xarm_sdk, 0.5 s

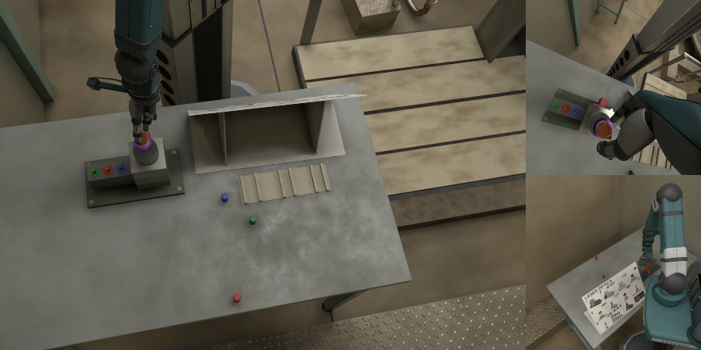R 174 -424 244, 30 -52 -80, -40 69 -60, 26, tips 15 19 124, 15 75 125, 7 44 74. Base. Camera 647 -678 1296, -18 32 -93, 75 65 8
arm.set_servo_cartesian([173.8, -423.8, 243.7, -143.4, 0.1, -149.8])
arm.set_gripper_position(228)
arm.move_thumb(14.9, 18.7, 124.2)
arm.move_index(15.4, 75.0, 124.9)
arm.move_middle(6.6, 43.8, 73.6)
base.move(0.0, 0.0, 0.0)

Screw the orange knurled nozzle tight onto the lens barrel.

arm.set_servo_cartesian([171.7, -426.2, 244.5, -137.3, -6.0, -121.3])
arm.set_gripper_position(247)
arm.move_thumb(14.9, 17.4, 124.2)
arm.move_index(15.4, 76.1, 124.9)
arm.move_middle(6.6, 43.7, 73.2)
